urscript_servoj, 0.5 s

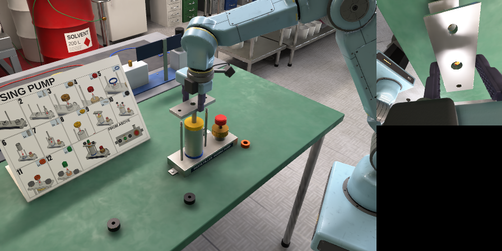R joints 0 27 26 86 -36 82 -67, 562 159 219, 0 0 -100, 95 -32 0, 50. Torso joints 515. Base. Camera 241 816 693, 38 -71 -59, -88 -48 0
servoj([-0.0084, 0.4792, 0.4452, 1.5028, -0.6243, 1.4290, -1.1675])
rq_move(79)
set_torso([0.515])
set_base([0.000, 0.000, 0.0000])

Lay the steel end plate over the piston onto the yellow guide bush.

servoj([-0.0014, 0.4695, 0.4410, 1.5244, -0.6150, 1.4102, -1.1510])
rq_move(117)
set_base([0.000, 0.000, 0.0003])
